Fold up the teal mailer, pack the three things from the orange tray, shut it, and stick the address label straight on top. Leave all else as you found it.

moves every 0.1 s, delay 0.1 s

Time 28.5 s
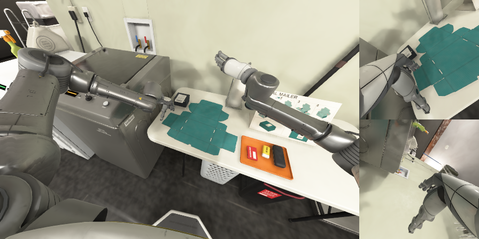C547 R565568404527526593417458536104t509490633i525612635m506613635r489613631e629582283 L481635389495599491455490412104t509510633i525388635m506387635r489387631e401541333 E511546

R522585501460529562500e485525503
R513587491462530555500e485523503
R506584482463531548500e486521502
R504578475465531539500e487518501
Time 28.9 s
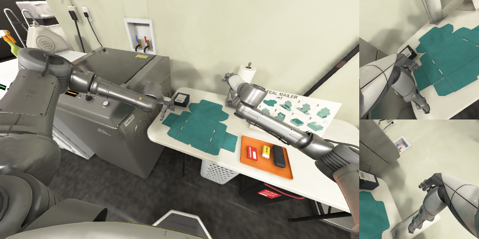C547 R572607400509586551486451586104t509490633i525612635m506613635r489613631e624592283 L481635389495599491455490412104t509510633i525388635m506387635r489387631e401541333 E511546

R506573470467530530500e489516500
R513567469470527519500e491513500
R523560469474523509500e494510498 L500499499
R530551472478518502500e497508497
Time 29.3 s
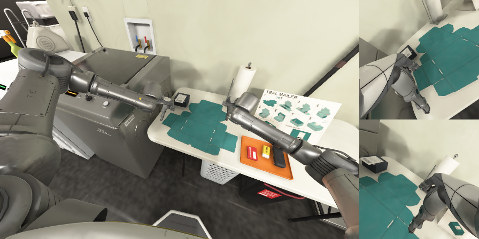C547 R577636387492599511532492594104t509490633i525612635m506613635r489613631e621598282 L481635389495599491455490412104t509510633i525388635m506387635r489387631e401541333 E511546

R532540475482513498500e498506497
R528528480486508496500e498504499
R518516487491504497500
R508507493496502498500
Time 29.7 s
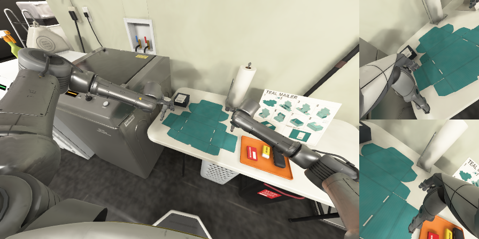C547 R588649378494599492545510589104t509490633i525612635m506613635r489613631e621600280 L480636389495599491455490412104t509510633i525388635m506387635r489387631e401541333 E511546

hold
hold
hold
hold
hold
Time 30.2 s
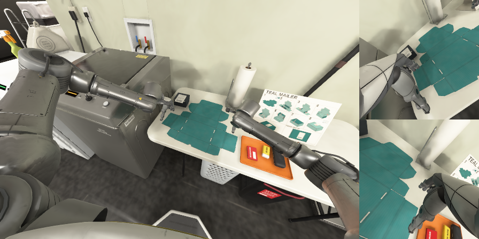C547 R588650377495599491546510588104t509490633i525612635m506613635r489613631e621600280 L480636389495599491455490412104t509510633i525388635m506387635r489387631e401541333 E511546

R500498498
hold
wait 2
R499507499 L501504505
R500518499 L503511512
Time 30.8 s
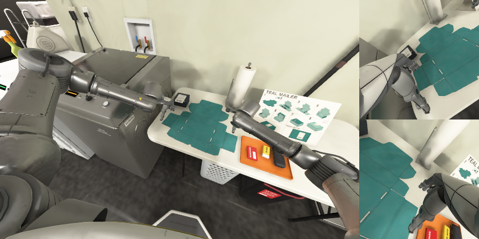C547 R588649377495599491546510588104t509490633i525612635m506613635r489613631e621600280 L481636389495599491455490412104t509510633i525388635m506387635r489387631e401541333 E511546

R500534499 L506520523
R501542499500499500500 L509527531
R500539498 L510532537
R500526498 L510534538e540527513
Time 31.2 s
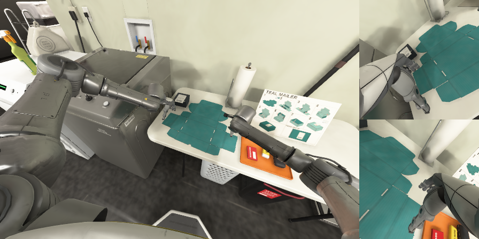C547 R588662377495599490545511588104t509490633i525612635m506613635r489613631e618606278 L483643398495599490454489412104t509510633i525388635m506387635r489387631e409547337 E511546

R500512498 L510533539
R500504498 L510534539
L510533538
L509530536
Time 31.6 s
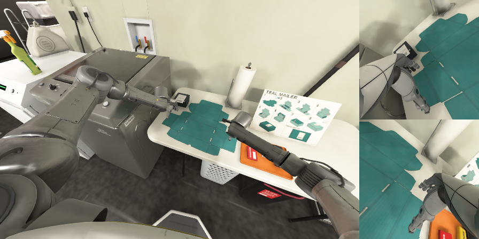C547 R588669377495599490545511589104t509490633i525612635m506613635r489613631e616609277 L487660417496599489454488412104t509510633i525388635m506387635r489387631e431562342 E511546

L507523528
L505515518
L502506508
hold
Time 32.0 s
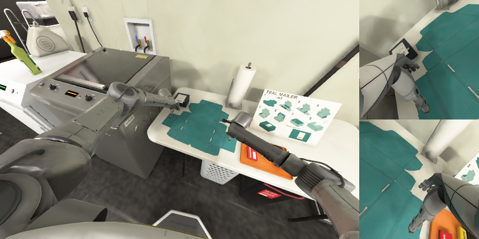C547 R588670377495599490545511589104t509490633i525612635m506613635r489613631e616609277 L490669427496599489454489412104t509510633i525388635m506387635r489387631e443573340 E511546

R499498499
L499499497
L499500497
R499503499 L499503496
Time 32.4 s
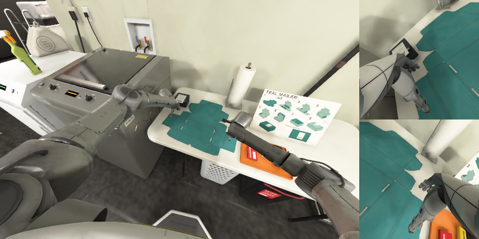C547 R588669377495599490545511589104t509490633i525612635m506613635r489613631e616609277 L490669428495599490455489412104t509510633i525388635m506387635r489387631e445574340 E511546

R498508498 L499507495
R497514497 L499513493
R497517497 L498516492501500501500
R496516497e494505502 L499515493
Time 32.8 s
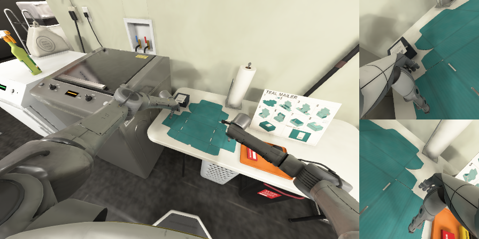C547 R588674376495599490545511589104t509490633i525612635m506613635r489613631e614611276 L490674427495599490455489412104t509510633i525388635m506387635r489387631e446578339 E511546

R496512496 L499510493
R496505495 L500504491
R494502491 L499502485e494492503
R492502485 L498502478
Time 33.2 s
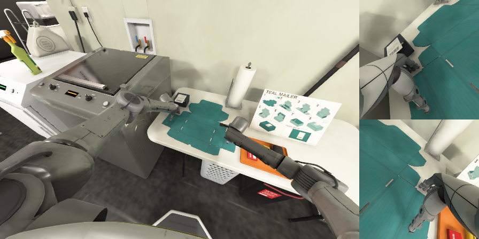C547 R586677375496599491545510589104t509490633i525612635m506615635r489613631e614612276 L490677425495600492455491411104t509510633i525388635m506385635r489387631e445578340 E511546

R491502479m500497501 L495502472m501503501
R490501474 L489502468m501505501
R488501470m500496501 L483502465
R487501468m500496501 L481502464m500505501
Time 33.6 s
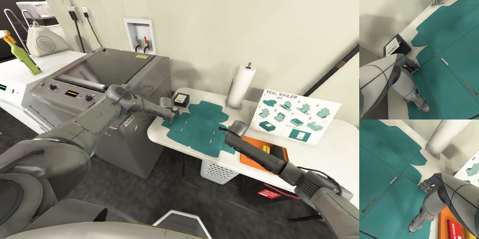C547 R582677367496600492545509589104t509490633i525613635m506615635r489613631e617615269 L488677416494600493455491411104t509510633i525387634m507386635r489387631e430573340 E511546

R485501467m500496501e506506484 L482502463497499500500
R486501470498499501500m500496501 L482502464i500502501
R486502473498498501500 L482502465498498500500m500503501e469499491
R485502479499497500500 L482502466498497500500e471499490
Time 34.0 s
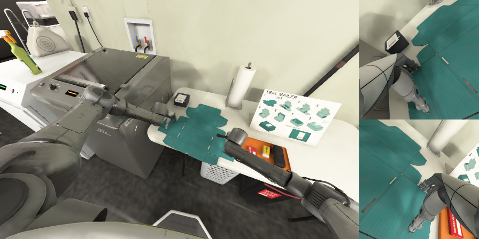C547 R577677355496600492544509589104t509490633i525613635m507613635r489613631e619618262 L481677403495600493456491411104t509510633i525388635m507388635r489387631e414574336 E511546

R483502483499496500500 L481502467498496500500m500502501e474500490
R484501486498495501500 L481502467498495500500i500499500
R487501487498494501500 L481502468498495500500
R490501489498494501500 L482502470498495500500i500499500
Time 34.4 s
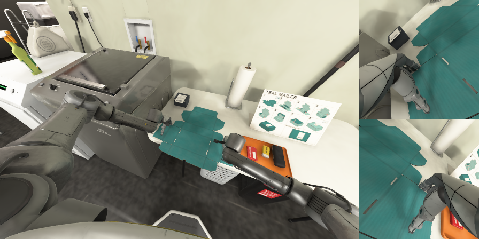C547 R571678349497600492539509592104t509490633i525613635m506613635r489613631e619619260 L474677390496600493461492408104t509510633i525388635m507387636r489387631e402575330 E511546

R491502492499495501500m501497500 L484502474498495500500
R493502494499496501500 L488502480498496501500
R495502496499497501500i500499500 L492502486
R498501497 L495502491498499501500
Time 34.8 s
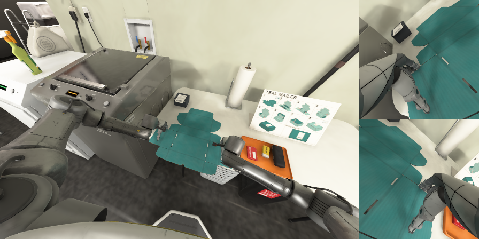C547 R568678346497600491533509594104t509490633i525613635m506612635r489613631e620619259 L468677381496600493467492406104t509510633i525388635m507387636r489387631e395576327 E511546

L497502495498499500500
Li501499500
Ri501499501 Li501498499m499503500
R499500499t501504501i500495502m500496501r500498500 L499501498
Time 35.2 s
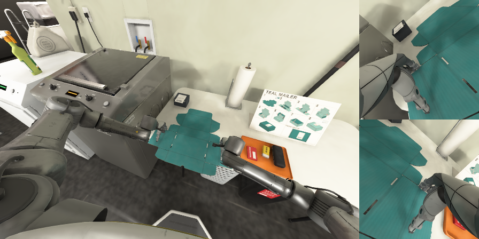C547 R568678346497600491532509594104t509490633i525613634m507612635r489613631e620619259 L468677380497600492468492406104t509510633i525388635m507387635r489387631e394576326 E511546

R500494500t501507501i500491501m500494500r500495500 L500494499e505491506
R500487503498499500500t501509500i500489500m500491500r500492500 L502487499m499503501
R502481511497499502500t502510500i500490499m500490500r500490500 L511484495i500501501m500500501
R504479520495500503500t502510500i500492499m500490500r500490500 L521487487501500500500m500498500
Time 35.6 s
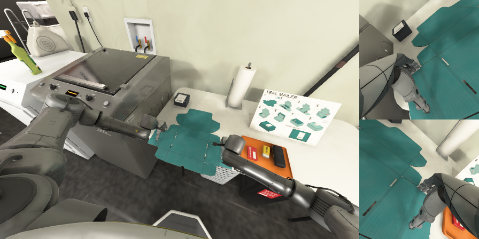C547 R568674347497599490532511594088t510499634i525601636m507604635r489606631e621617261 L468674380496600491468490406104t509510633i525386634m506390636r489387631e395572327 E511546

R505482528493500504500t502510500i500491500m500490500r500490500e498482530 L533493478503500499500
R504485531493499505500t502510500m500490500r500489500e495481533 L541498471503500499500
R504487532493499505500t501504500i500494500m500495500r500495500 L545501468503500499500
R504488532493500505500t501503500i500496500m500496500r500495500 L547501467504500499500e527523506
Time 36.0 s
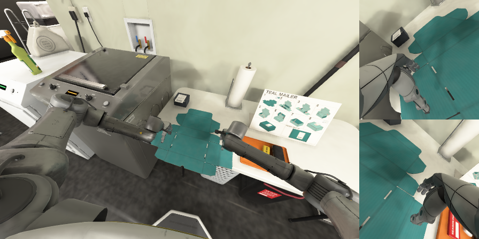C547 R569668358490598480530522593064t512511634i525592635m506591635r489593631e619610273 L482672371498600495468494405104t509510633i525388635m506388636r489387631e401578329 E511546

R504487532492500505500t500507500i500495500 L546500466504500499500e530522506
R505487530493500505500t500501500i500499500m500499500r500499500 L544501467504500499500e532522505
R504489525495500504500t500503500i500498500m500498500r500499500 L538505472503500499500e530522503
R503492519496500503500t500498500i500501500m500499500 L530508478503500499500e525522500
